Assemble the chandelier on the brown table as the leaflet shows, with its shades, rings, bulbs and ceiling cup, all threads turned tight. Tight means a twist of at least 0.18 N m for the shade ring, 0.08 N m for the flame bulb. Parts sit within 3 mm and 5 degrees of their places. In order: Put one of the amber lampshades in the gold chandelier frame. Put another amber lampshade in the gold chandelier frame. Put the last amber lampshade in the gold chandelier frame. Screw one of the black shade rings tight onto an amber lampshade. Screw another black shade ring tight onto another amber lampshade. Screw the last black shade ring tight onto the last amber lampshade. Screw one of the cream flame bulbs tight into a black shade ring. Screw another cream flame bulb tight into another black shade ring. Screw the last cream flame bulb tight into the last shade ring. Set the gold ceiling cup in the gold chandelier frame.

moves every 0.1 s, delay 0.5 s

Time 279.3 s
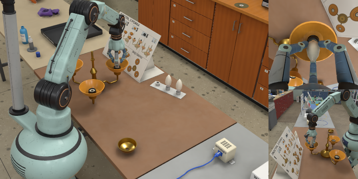C535 R473751673500600500568500427029t500477646i520510646m481512646e444647601

R500500500500526500500t500512495i481499492m510483492
R499500500500520500500i481502493m509480492
R499500500500512500500i481505493m507478492
R499500500500505500500m506476492
Ri480507494
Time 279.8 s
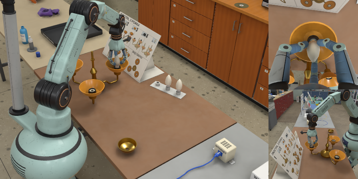C535 R473751673500600500508500400029t500478645i522505645m483516645e444647602

hold
Rt500509496i485502495m508486494
Rt500503499i495501499m502495499
Rt500499500i501500500m499501500
Rt500497500i503501500m497501500
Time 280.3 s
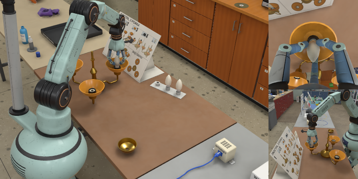C535 R473751673500600500490500401028t500478645i521506645m483515645e444647601

Rt500495500i504502500m496502500
Rt500492501i505507501m492501501
Rt500494501i504509501m493500501
Ri502507501m494499501
Ri500504500
Ri500502500
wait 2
